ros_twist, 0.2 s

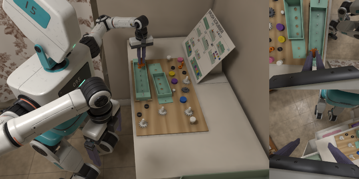R 400 -184 284, 0 0 -100, 0 100 0, 128. L 236 470 91, 1 -1 -100, -76 -64 0, 13. Base. Camera 641 -458 926, -30 61 -73, 91 42 -2

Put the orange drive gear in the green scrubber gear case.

right_twist: {linear: {x: 0.000, y: 0.000, z: 0.000}, angular: {x: 0.00, y: 0.00, z: 0.00}}
right_gripper: {position: 0.128}
left_twist: {linear: {x: -0.076, y: 0.077, z: -0.053}, angular: {x: 0.01, y: 0.00, z: 0.03}}
left_gripper: {position: 0.000}
cmd_vel: {linear: {x: 0.000, y: 0.000}, angular: {z: 0.00}}
